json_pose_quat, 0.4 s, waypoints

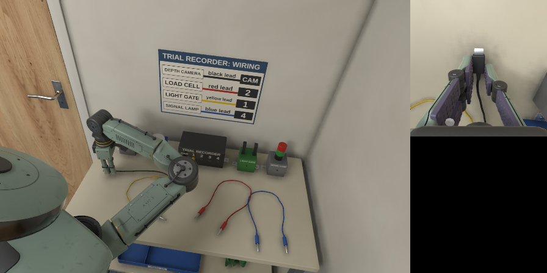R 558 273 37, 0 1 -100, 83 56 0, 16. Base. Camera 77 -431 933, 65 37 -66, 54 -84 7
{"arm": {"position": [0.558, 0.273, 0.037], "rotation": [0.001, -0.471, -0.882, -0.003], "gripper": 0.016}, "base": [0.000, 0.000, 0.000]}

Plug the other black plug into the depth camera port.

{"arm": {"position": [0.568, 0.273, 0.083], "rotation": [0.000, -0.706, -0.708, -0.001], "gripper": 0.000}}
